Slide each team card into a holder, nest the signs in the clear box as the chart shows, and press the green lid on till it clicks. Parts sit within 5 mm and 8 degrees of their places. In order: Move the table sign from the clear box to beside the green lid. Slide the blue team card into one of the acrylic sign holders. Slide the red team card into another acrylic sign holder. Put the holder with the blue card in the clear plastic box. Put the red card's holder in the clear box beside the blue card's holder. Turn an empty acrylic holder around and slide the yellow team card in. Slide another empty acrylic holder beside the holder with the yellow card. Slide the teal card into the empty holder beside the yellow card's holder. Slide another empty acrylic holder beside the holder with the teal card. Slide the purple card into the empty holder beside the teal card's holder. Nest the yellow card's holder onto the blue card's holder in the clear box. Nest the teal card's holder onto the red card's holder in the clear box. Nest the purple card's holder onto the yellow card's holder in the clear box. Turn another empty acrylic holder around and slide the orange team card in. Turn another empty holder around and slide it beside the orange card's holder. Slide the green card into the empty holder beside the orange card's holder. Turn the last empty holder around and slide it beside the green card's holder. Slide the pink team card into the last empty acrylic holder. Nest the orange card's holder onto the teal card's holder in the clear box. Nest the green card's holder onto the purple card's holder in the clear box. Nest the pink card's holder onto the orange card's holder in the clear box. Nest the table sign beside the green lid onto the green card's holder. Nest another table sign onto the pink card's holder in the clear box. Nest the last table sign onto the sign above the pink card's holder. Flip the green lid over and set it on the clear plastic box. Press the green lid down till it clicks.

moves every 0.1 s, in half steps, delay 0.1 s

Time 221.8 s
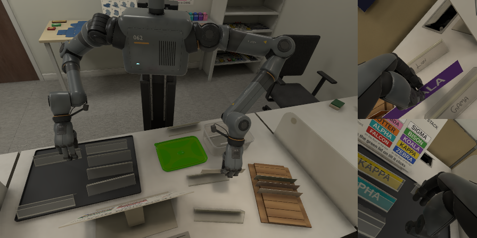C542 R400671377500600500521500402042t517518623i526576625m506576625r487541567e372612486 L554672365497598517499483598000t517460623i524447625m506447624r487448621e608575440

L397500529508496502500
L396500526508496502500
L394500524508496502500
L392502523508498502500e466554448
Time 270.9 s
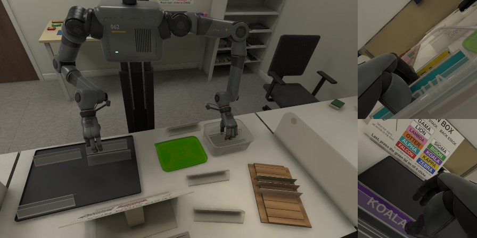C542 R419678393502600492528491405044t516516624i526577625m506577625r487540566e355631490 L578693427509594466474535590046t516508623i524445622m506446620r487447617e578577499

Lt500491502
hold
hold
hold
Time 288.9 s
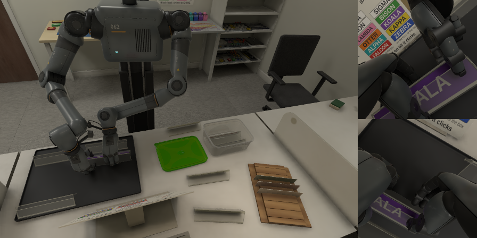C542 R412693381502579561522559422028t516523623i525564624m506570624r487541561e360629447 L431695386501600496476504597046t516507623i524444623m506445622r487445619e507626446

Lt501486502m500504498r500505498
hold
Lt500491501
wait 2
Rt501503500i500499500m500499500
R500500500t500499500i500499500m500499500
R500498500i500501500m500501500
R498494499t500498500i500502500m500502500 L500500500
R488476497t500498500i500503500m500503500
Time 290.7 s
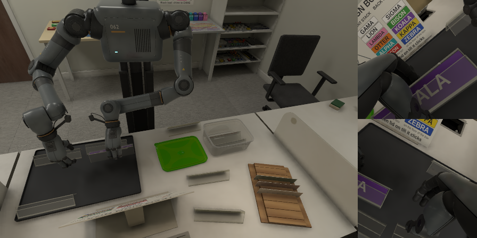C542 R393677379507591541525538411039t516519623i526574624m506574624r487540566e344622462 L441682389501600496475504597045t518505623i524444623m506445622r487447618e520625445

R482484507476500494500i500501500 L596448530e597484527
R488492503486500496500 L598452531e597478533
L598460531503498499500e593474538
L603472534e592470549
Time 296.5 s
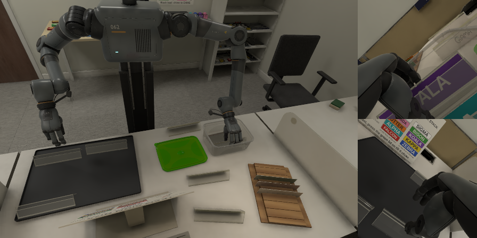C542 R382667393500600500535500406044t517517624i526577624m506577624r487540567e338612497 L581691416512591460478541588051t518505623i525437623m506438622r486438620e578582499

Lm500498500
Lt500499501i500497501m500497499r500495501
Lt500498501
hold
Lt500499501i500498501m500497500
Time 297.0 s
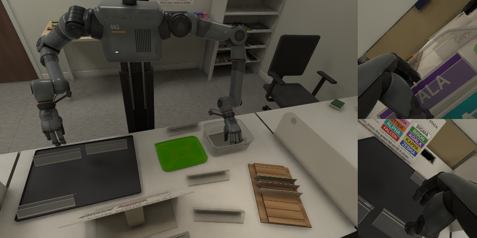C542 R381667393500600500535500406044t517517624i526577624m506577624r487540567e338612497 L581691416512591460479541589052t518503624i525434624m506436621r486433621e578582499

Lt499503500m500497500
Lt499508498m500497500
Lt499513496m500496501
Lt499513496m500495502
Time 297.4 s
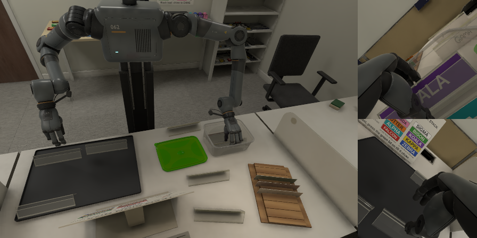C542 R381667393500600500535500406044t517517624i526577624m506577624r487540567e338612497 L581691416512591460478541588057t517507624i525433625m506433621r486433621e578582499

Lt499513496m500495502
Lt500513495
Lt500512496
Lt501511497m500497500
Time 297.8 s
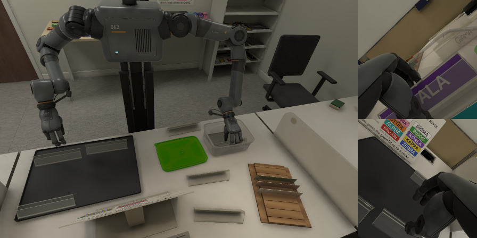C542 R381667393500600500535500406044t517517624i526577624m506577624r487540567e338612497 L581691416512591460478542588059t517508623i525433625m506433622r486433621e578582499

L500502500502500501500t501511496m500497499
Lt501512496
L499500502m500497499
R500500500 L499492502t502512496m500496500
L498480504t502513495m500495501
L498458504t501513496
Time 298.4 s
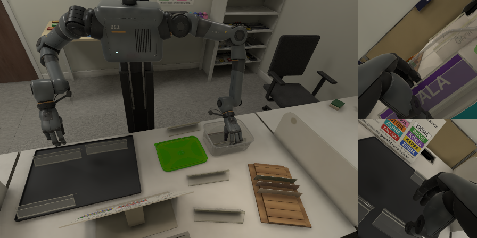C542 R381668393500600500535500406044t517517624i526577624m506577624r487540567e338612497 L581690416512591460478542588061t518511622i525433625m506433620r486433621e578580500

L497438503t499508497
L498424504507500503500t497500500m500499501
L499422506513498506500m500503501
L500440511523496508500t499496502m500503501
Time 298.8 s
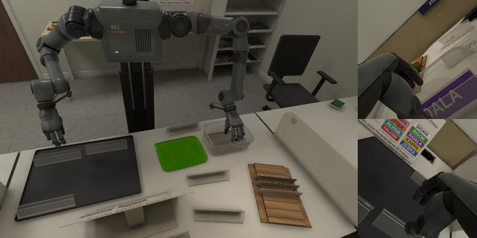C542 R381667393500600500535500406044t517517624i526577624m506577624r487540567e338611497 L581676417511592463477538590071t517518620i525433625m506429622r486433621e578565503

L498464514530496511500t500495502
L499474517532496512500m500503501
L499476517534496512500
L498480514530496511500
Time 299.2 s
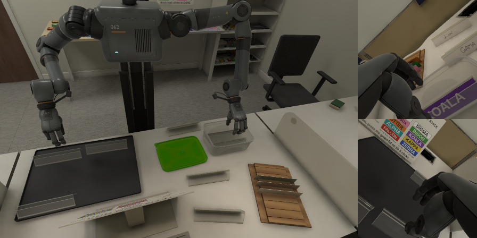C542 R381668393500600500535500406044t517517624i526577624m506577624r487540567e338612497 L581669421505599485472516595064t517513622i525433625m506433623r486433621e575553504

L497482512525496508500m500500501
L499488508514498504500t500499500
hold
L502502501500500500500
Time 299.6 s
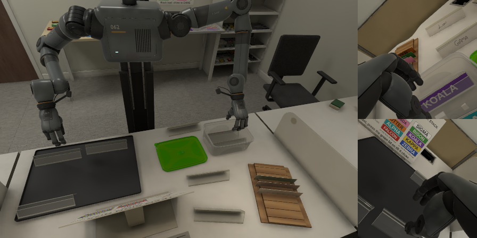C542 R381668393500600500535500406044t517517624i526577624m506577624r487540567e338612497 L580666424500600500470500595062t517512622i525433625m506434624r486433621e574550505

hold
Lt500499501
B500500501
Lt500499500 B500500507
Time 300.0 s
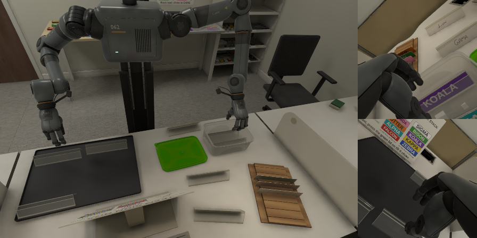C542 R382667393500600500535500406044t517517624i526577624m506577624r487540567e338612497 L580666424500600500470500595062t517512622i525433625m506433624r486433621e574550505

Lt500501500 B500500520
B500500536
R503500499 L503500503 B500500549
B500500559
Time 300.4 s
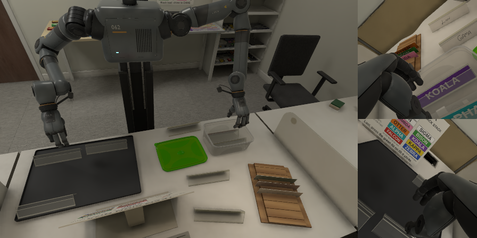C542 R389668388500600500542500409044t517517624i526577624m506577624r487540567e339612487 L585666434500600500463500593062t517512622i525433625m506433624r486433621e574550516

B500500567
R502498501 B500500572
L500500500 B500500574
B500500574
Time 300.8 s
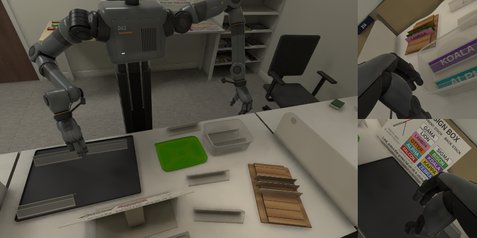C542 R414667379500600500559500419044t517517624i526577624m506577624r487540567e345612465 L597666463500600500446500584062t517512622i525433625m506433624r486433621e568550542

R500500500 B500500571
B500500565
B500500556
B500500545
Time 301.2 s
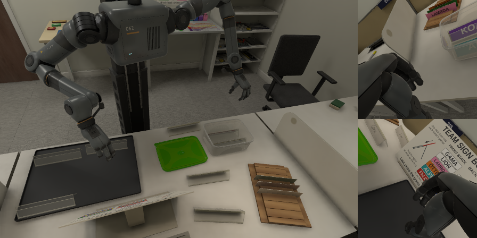C542 R440667375500600500574500433044t517517624i526577624m506577624r487540567e354612446 L602666495500600500430500571062t517512622i525433625m506433624r486433621e558550565

L499498498 B500500531
R497500500 B500500517
L499500496 B503500505
B514500499
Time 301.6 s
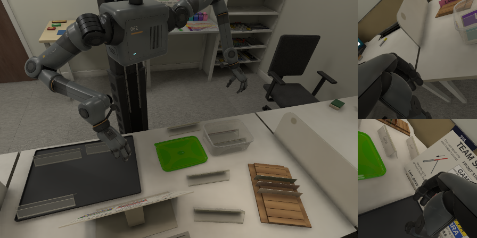C542 R451667375500600500580500439044t517517624i526577624m506577624r487540567e358612439 L602666507500600500424500565062t517512622i525433625m506433624r486433621e554550572

R501502497 B529500498
B543500499
B552500499
B555500499
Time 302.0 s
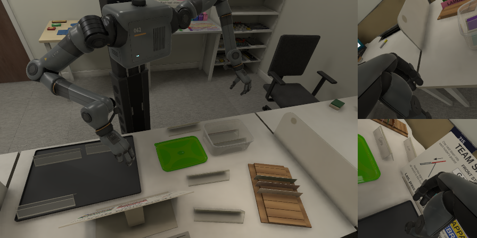C542 R459667365500600500579500439044t517517624i526577624m506577624r487540567e369612428 L611666497500600500424500565062t517512622i525433625m506433624r486433621e565550559

B551500499
B539500500
B525500500
B510500499
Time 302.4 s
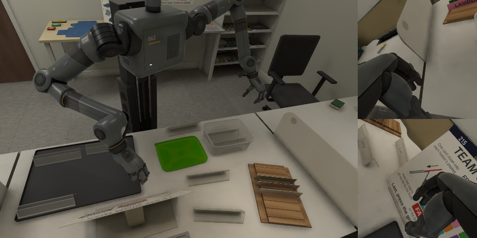C542 R473668349500600501579501439044t517517624i526577624m506577624r487540567e381612415 L625667481500600500424499565062t517512622i525433625m506433624r486433621e577550546

L495496506 B501500491
B499500478
R496498501 B499500463
L502500493 B500500451
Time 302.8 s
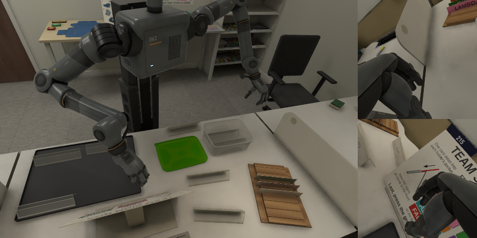C542 R468667350500600500577500436044t517517624i526577624m506577624r487540567e377611420 L625666475500600500427500568062t517512622i525433625m506433624r486433621e581550540

B500500440
B500500433
R497500503 L497498500 B500500427
B500500424
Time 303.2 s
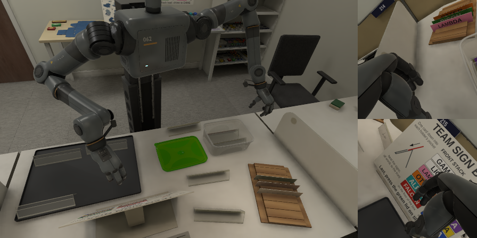C542 R445668352500600500564500423044t517517624i526577624m506577624r487540567e368611439 L622666446500600500440500580062t517512622i525433625m506433624r486433621e591550517

B500500424
B500500427
B500500432
B500500440
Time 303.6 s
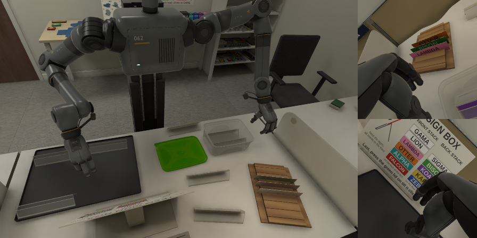C542 R417668361500600500545500411044t517517624i526577624m506577624r487540567e362611463 L611666413500600500460500592062t517512622i525433625m506433624r486433621e597550490

L501500503 B500500450
B500500462
L502500501 B500500475
R503500499 L502500501 B500500489
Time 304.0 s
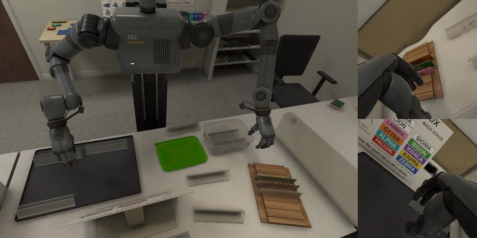C542 R401668370500600500532500405044t517517624i526577624m506577624r487540567e361611476 L601666394500600500473500596062t517512622i525433625m506433624r486433621e598550475

L503500503
hold
L500500500
hold
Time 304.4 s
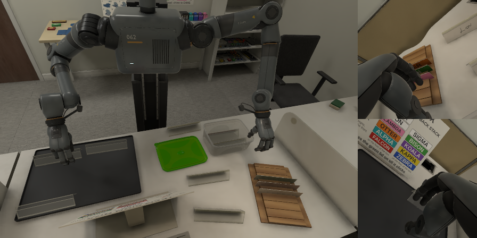C542 R400668370500600500531500405044t517517624i526577624m506577624r487540567e361611476 L601666393500600500474500597062t517512622i525433625m506433624r486433621e598550474

R501500498
hold
hold
hold
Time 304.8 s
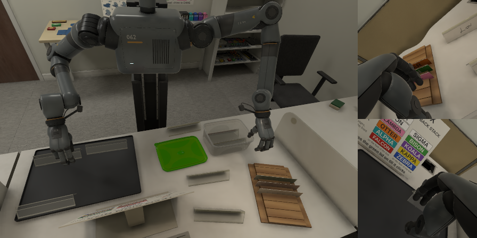C542 R401668370500600500531500405044t517517624i526577624m506577624r487540567e361612476 L601666393500600500474500597062t517512622i525433625m506433624r486433621e598550474

hold
L500498494498502499500
L503496480497504497500
L507492466494504493500
L508488452491506490500
